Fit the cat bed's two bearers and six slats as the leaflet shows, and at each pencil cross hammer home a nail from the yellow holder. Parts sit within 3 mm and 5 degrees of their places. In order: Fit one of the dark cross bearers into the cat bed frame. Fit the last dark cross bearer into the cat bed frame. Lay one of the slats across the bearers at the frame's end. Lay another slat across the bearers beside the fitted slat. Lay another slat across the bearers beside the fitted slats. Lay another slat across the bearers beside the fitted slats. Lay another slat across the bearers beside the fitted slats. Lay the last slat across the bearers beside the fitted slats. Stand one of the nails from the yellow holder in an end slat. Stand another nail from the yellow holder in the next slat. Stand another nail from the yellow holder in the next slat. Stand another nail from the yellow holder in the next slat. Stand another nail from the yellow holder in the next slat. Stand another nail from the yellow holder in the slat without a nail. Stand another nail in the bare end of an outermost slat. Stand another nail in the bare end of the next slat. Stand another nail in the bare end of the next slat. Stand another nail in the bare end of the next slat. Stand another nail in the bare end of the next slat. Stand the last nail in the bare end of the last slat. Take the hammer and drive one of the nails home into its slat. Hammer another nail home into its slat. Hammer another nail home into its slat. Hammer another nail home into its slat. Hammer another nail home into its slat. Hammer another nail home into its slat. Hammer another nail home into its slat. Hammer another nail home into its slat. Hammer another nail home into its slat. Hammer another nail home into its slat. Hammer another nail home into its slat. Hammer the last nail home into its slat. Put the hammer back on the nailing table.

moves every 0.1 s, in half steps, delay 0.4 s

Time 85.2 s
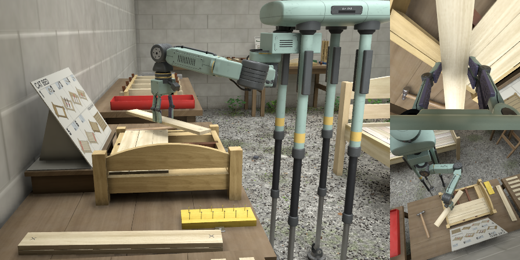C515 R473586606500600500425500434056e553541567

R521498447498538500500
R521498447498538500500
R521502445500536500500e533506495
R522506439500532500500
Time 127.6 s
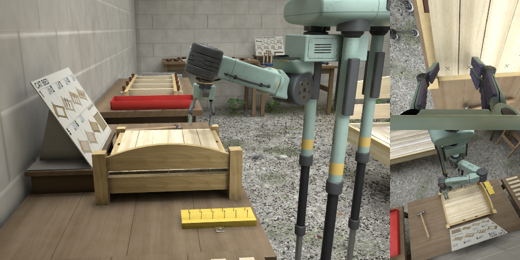C515 R508592613489599499401489493069e510525522

hold
hold
R500494486500498500500
R499484469500496500500
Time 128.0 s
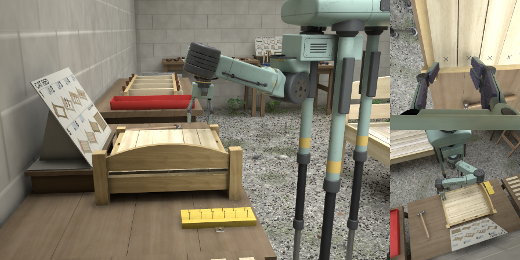C515 R507592619489599499401489493069e508525529

R497472445500490500500
R494462424500488498500
R492456408500486498500e571496412
R493454404500484500500e581494412
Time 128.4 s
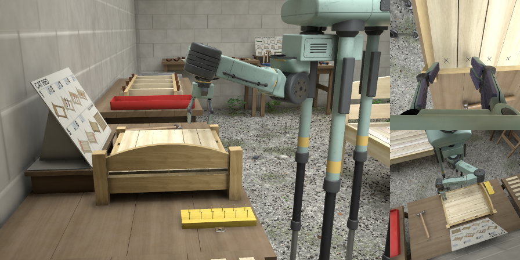C515 R507591617489599499401489492069e509525528

R494454398500484500500e588500417
R494456398500484498460e589510423
R492462395500482498460e590514431
R493468392500480498460e593518438
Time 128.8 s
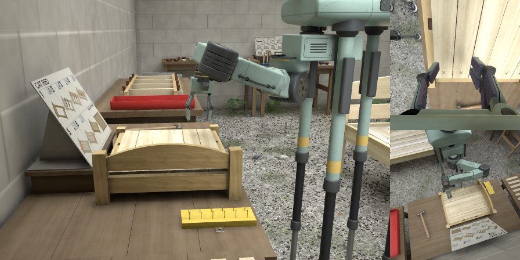C515 R506583601490599499402490483069e519525514

R493476392500474498460e592520446
R493482392500468498462e594510456
R493488390500464498500e607486466
R494494388500464498500e605484474
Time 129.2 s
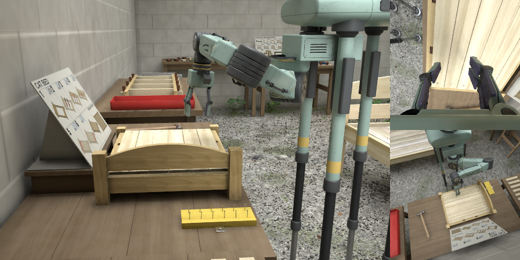C515 R505574580490600499405490471058e538527498

R494498388500462498500e592498480
R491500389500464498500e576512484
R492500387500464498500e567514488
R493500390500464498500e567492497
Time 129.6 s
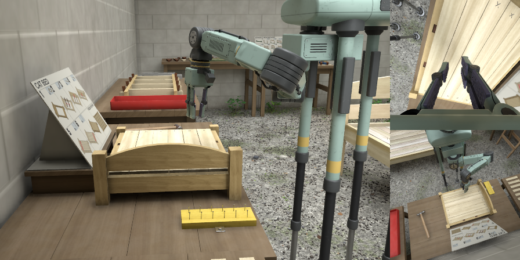C515 R504571557492600498413492450023e559529488

R493500390500464498500e566472504
R494500388500464498500e556478505
R494500388500464498500e538496502
R493500390500464498500e524504500
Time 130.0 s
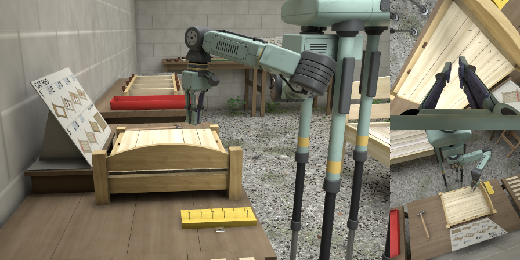C515 R503571534494600498429494430016e577530484

R492500387500464498500e518500501
R491502391500464498500
R493510394500462498500
R494520398500462498500e498508498
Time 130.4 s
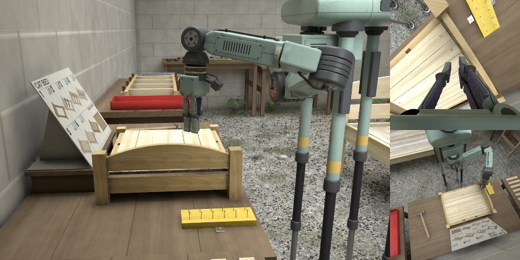C515 R502571511496600498449497414016e588527485

R493538404500464498500e497516495
R493556416500470500500e497526493
R493576428500474500500e497538491
R495590441498476500500e493544491
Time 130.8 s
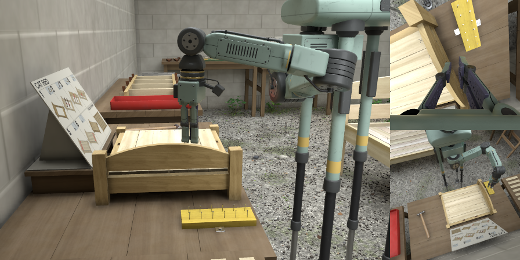C515 R501572488498600499474499404016e590528484

R495596455498478500500e493548491
R495590467500482500500e495544493
R496570477500488500500e494530497
R498550486498492500500
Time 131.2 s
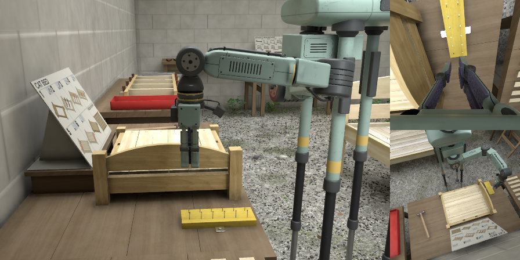C515 R500584471499600500495500400016e589533483

R497522493
hold
hold
hold
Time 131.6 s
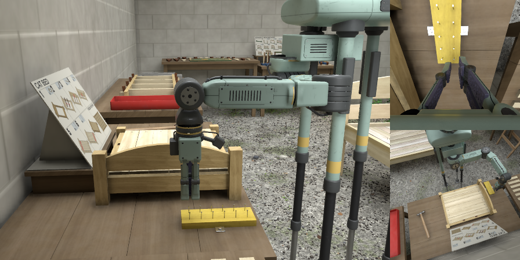C515 R499601464500600501506501400016e588542482

hold
R497514504
R495530505
R493544509
R493544507
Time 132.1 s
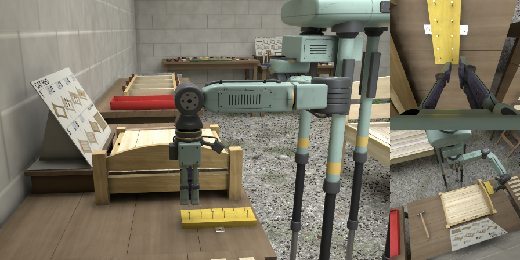C515 R499603464500600500508500400016e588543482

R495538505
R498530502
R500522502
R500520500
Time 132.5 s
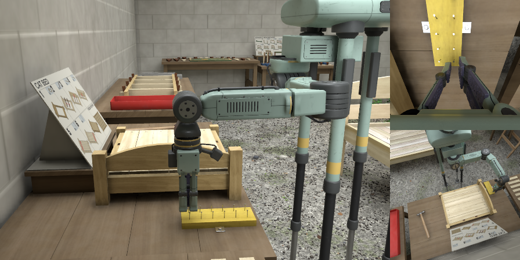C515 R498609465500600500507500400016e587546481

R500512500
hold
hold
R500500500
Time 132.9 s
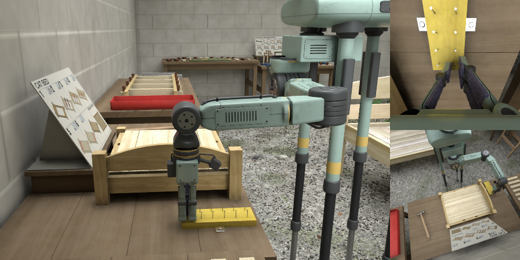C515 R498615466500600500507500400016e587550481

R500498500500500500484e500492500
hold
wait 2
R500500500
hold
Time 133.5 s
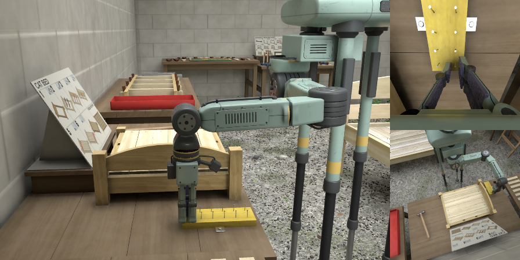C515 R498615465500600500507500400015e587550481

hold
hold
hold
hold
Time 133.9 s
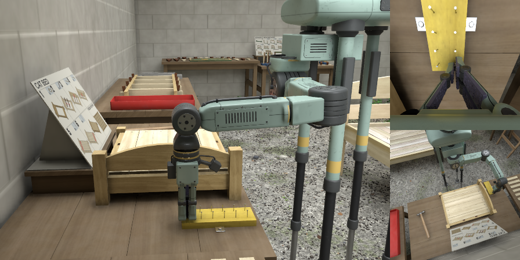C515 R498616465500600500507500400002e587550481

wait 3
R500486500
R500472500
R501458504
R505450509
R506430513e508460503
R509414520e505448505
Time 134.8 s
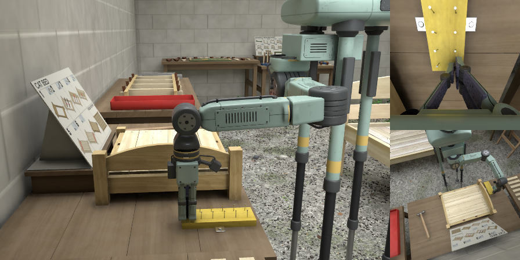C515 R498615465500600500507500400002e587549481

R510402524e505446507
R512400528e507452507
R512400528e507452509
R513400532e506450511
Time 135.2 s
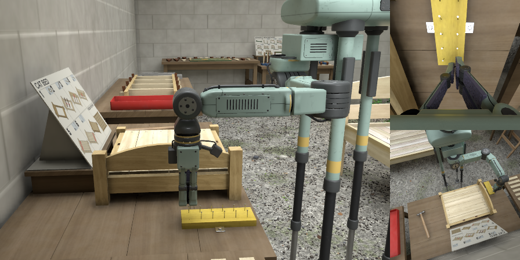C515 R498604467500600499508499400002e588544482

R519412548e514454512
R526430567e522462512
R535456585e531470511
R540480593498500498500e535480510
